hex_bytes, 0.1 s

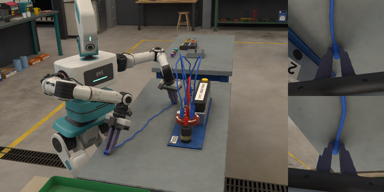R -200 810 1289, -33 86 -38, 76 0 -65, 17. L 167 811 1839, 21 92 32, -83 0 56, 18. Base. Camera 826, -1 38 92, 100 4 0

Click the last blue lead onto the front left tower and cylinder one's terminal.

7F37FF7EA8028157FDFF77F78087E18048057FDFF3800800800
